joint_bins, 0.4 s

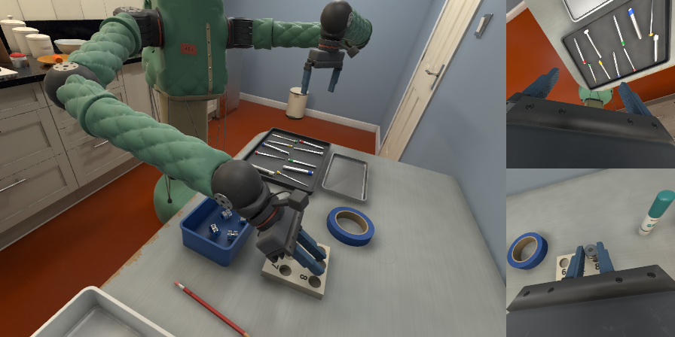R joints 81 26 -86 59 -82 32 -18, 1143 -97 76, 61 55 -57, 67 -74 0, 23. L joints 99 54 -86 115 99 -98 62, 691 244 236, 0 0 -100, 0 -100 0, 110. Torso joints 592. Camera 1315 -370 463, -70 44 -56, 47 88 10

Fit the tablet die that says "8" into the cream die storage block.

125 127 129 125 127 120 129 0 128 128 128 128 128 128 128 255 128
